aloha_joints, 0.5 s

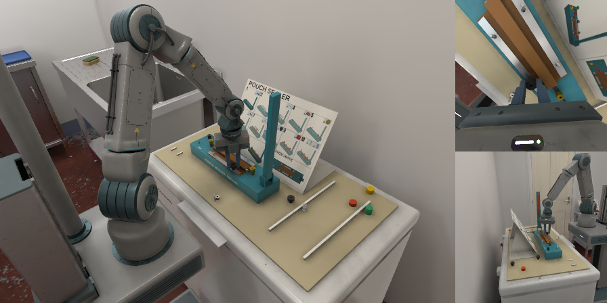R joints -40 24 -31 126 22 35 113, 444 88 93, 0 0 -100, 86 -51 0, 21. Torso joints 552. Base. Camera -73 -601 764, 48 66 -58, 78 -62 -6
[-0.694, 0.426, -0.547, 2.201, 0.392, 0.608, 1.969, 0.19, 0.552, 0.000, 0.000, 0.000]

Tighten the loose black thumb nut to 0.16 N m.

[-0.915, 0.509, -0.822, 2.203, 0.619, 0.670, 2.759, 0.13, 0.552, 0.000, 0.000, 0.000]
